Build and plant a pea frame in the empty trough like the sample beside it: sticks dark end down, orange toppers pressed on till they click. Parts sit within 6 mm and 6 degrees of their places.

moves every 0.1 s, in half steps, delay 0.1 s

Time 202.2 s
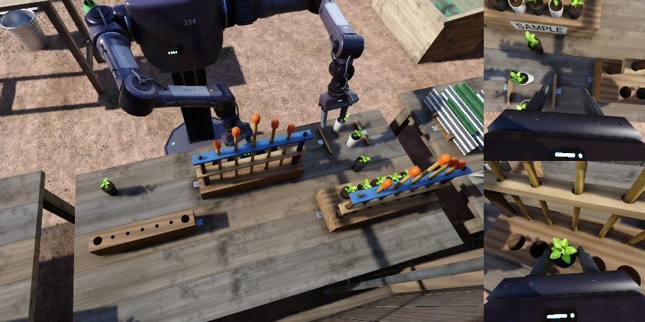C562 R510739384542573445420500440053e429647382 L590714407509594467404500474064e573648503

hold
hold
R492480509 L507504515499500498500
R485460517 L520510532496500498500
R480442526 L535516559492500499500
R473432531500502500511 L549522579488500497500
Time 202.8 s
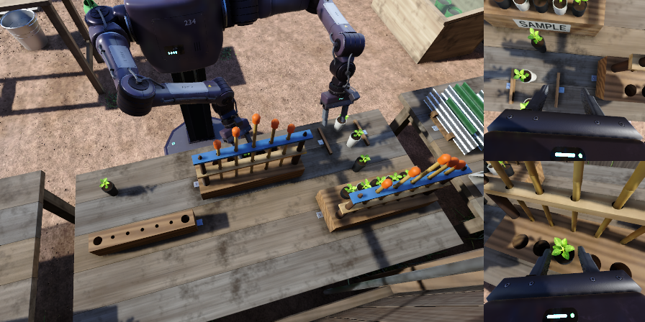C562 R507732387542573446420501440053e427644381 L594716413510593464403500474064e569652510

R451436518502504503500e481468489 L556526588486500495500
R425450498506508505500e469436489 L559526589486500495500e446536565
R402466475512514509500e450414488 L553528578488500497500e452530550
R387480462516518511500e429416487 L543530565490500497500e466520534
R380486456516518511500e409432487 L529530541493500498500
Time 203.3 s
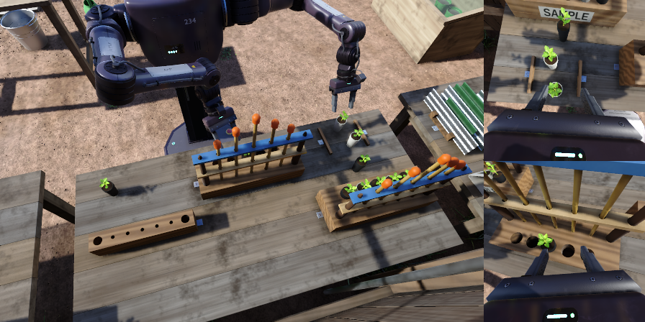C562 R486720385533579448415501447064e415627377 L609725436512587453403500474064e555661527

R377488456519520511500e393454489 L515526516
R378490458520520510500 L505512504499500498500
R381490458520520510500
R381488458517520509500
R384488461516518508500
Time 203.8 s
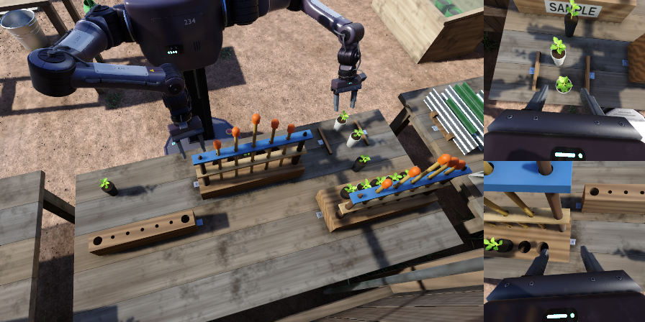C562 R453717372516590459407500464064e381620377 L611728438513587452403500474064e554662528

R393488464515516506500
R406488467514512505500
R432492477508508504500
R459494486504506502500
R481496495
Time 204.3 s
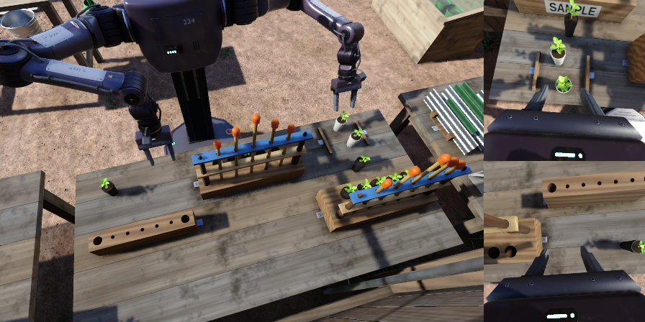C562 R432714364509594467404500474064e357622385 L611728438513587452403500474064e554662527

hold
hold
hold
L498510497
L501526492
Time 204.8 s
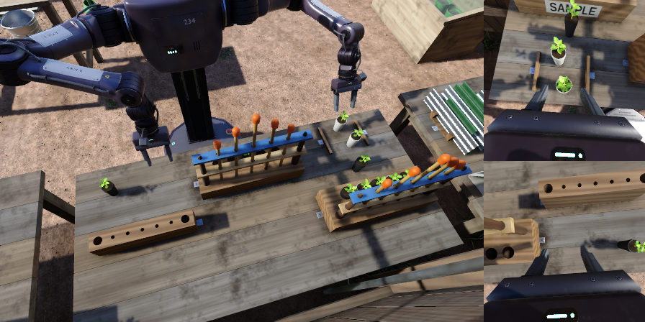C562 R431714364509594467403500474064e356622386 L611729437513587452403500474064e555662527

L503538488
L503546485e514508482
L502550483e514510479
L502546483e514506479
L501534489
